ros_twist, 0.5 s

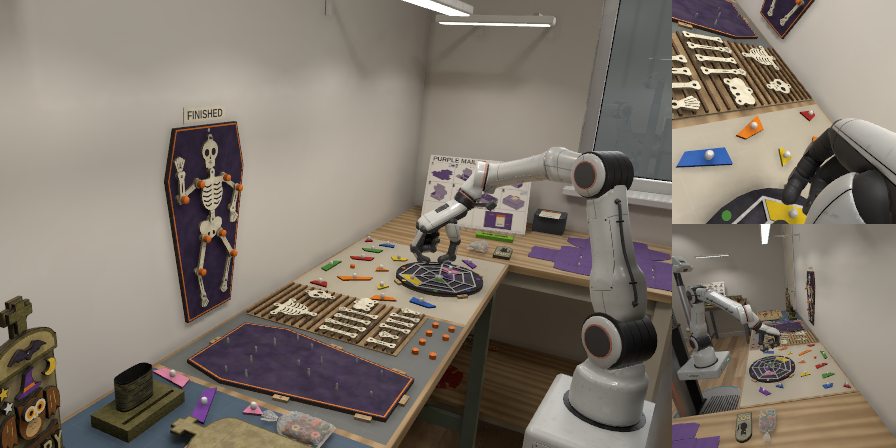R 583 -195 78, -1 0 -100, 78 62 -1, 8, tips 24 46 155, 25 88 156, 9 62 102, -14 58 89, -31 57 79. Base. Camera -26 1282 641, 52 -81 -28, -83 -56 5

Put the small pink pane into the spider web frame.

twist: {linear: {x: 0.010, y: 0.290, z: 0.018}, angular: {x: 0.00, y: 0.00, z: 0.08}}
gripper: {position: 0.008}
thumb: {thumb_x: 0.000, thumb_y: 0.000, thumb_z: 0.000}
index: {index_x: 0.000, index_y: 0.000, index_z: 0.000}
middle: {middle_x: 0.000, middle_y: 0.001, middle_z: 0.001}
ring: {ring_x: 0.000, ring_y: -0.002, ring_z: 0.007}
little: {little_x: -0.001, little_y: 0.000, little_z: 0.005}
cmd_vel: {linear: {x: 0.000, y: 0.000}, angular: {z: 0.000}}
